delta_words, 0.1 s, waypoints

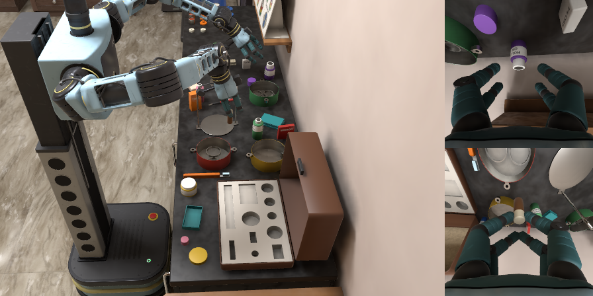R 43 820 1082, 32 95 7, -15 -2 99, 12, tips 19 -13 130, 19 14 131, -19 5 128, -19 -5 127. L 151 896 1578, 68 73 -2, 5 -1 100, 58, tips 19 37 131, 19 -37 131, -19 -36 132, -19 37 131. Base. Camera 1013, 0 68 74, 100 0 0

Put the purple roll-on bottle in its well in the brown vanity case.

R right 57 down 6 near 36 cw 5 close 12t500515494i500476489m500487493r500513493 L right 9 down 5 near 1 tipnear 1 ccw 3 tipright 8 open 1t500500500i500500500m500500500r500500500 B500500500
